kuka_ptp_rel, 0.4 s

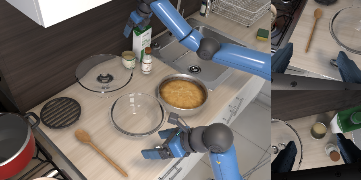R joints 27 81 47 -8 -105 -164, 707 -574 250, 28 -29 -91, -73 -69 0, 86. L joints -16 45 113 9 -111 162, 646 22 204, 65 -34 -68, -58 -80 -17, 94. Torso joints 551. Camera 740 458 896, -4 -70 -71, -100 2 3

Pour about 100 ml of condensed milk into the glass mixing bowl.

R: PTP_REL {A1 0.28, A2 0.28, A3 -3.11, A4 0.22, A5 2.81, A6 0.17}
L: PTP_REL {A1 -0.03, A2 -0.06, A3 -0.08, A4 -0.04, A5 0.12, A6 -0.02}
